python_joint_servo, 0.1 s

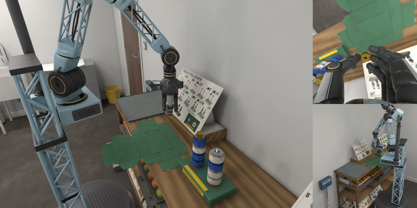R joints 54 21 17 123 -10 38 -84, 459 -337 248, -1 0 -100, 60 80 0, 25, tips 0 -23 176, 30 18 177, 0 25 179, -30 16 177. Torso joints 631. Base. Camera -86 -1053 740, 48 75 -45, 83 -56 -5
arm.servo_j([0.951, 0.360, 0.292, 2.142, -0.171, 0.668, -1.466])
arm.gripper.move(0.025)
arm.move_thumb(0.000, -0.023, 0.176)
arm.move_index(0.030, 0.018, 0.177)
arm.move_middle(0.000, 0.025, 0.179)
arm.move_ring(-0.030, 0.016, 0.177)
torso.move(0.631)
base.move(0.000, 0.000, 0.000)

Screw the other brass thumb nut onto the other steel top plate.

arm.servo_j([1.025, 0.398, 0.291, 2.053, -0.177, 0.721, -1.606])
arm.gripper.move(0.010)
arm.move_thumb(0.000, -0.018, 0.174)
arm.move_middle(0.000, 0.015, 0.176)
